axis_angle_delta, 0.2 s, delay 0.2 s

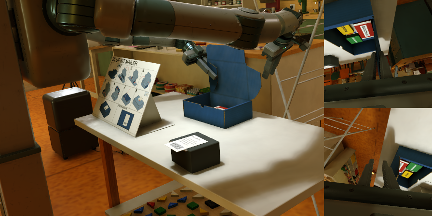R 850 -112 187, 21 54 -82, -96 -5 -28, 26. L 773 117 162, 9 -80 -59, 100 5 8, 10. Base. Camera -245 -1100 516, 49 82 -29, 84 -54 -10

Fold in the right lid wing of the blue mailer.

right position: -3.4 0.2 -0.4; rotation: 0.74 0.54 0.40 4.0; gripper: 6.4
left position: 0.0 0.0 0.0; rotation: 0.02 0.02 1.00 0.2; gripper: 0.6
base: 0.0 0.0 0.0
